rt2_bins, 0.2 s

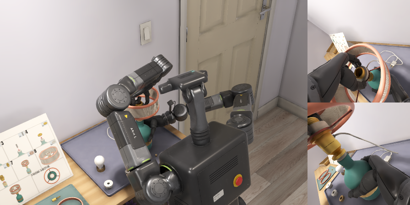R 485 -37 834, -24 91 -34, 97 26 1, 96, tips 15 -10 123, 21 105 124, 4 98 126, -13 100 122, -28 105 102. L 487 -41 1004, 0 1 -100, -59 -81 -1, 52, tips 15 -11 124, 24 -78 126, 7 -78 125, -10 -40 66, -21 -39 60. Base. Camera -534 694 1910, 63 -51 -58, -65 -76 -3

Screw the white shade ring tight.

0 128 128 128 128 128 128 39 128 128 128 128 128 128 128 128 128 128 128 128 128 128 128 128 128 128 128 128 122 129 128 128 128 128 131 128 128 131 128 128 128 128 128 128 128 128 128 128
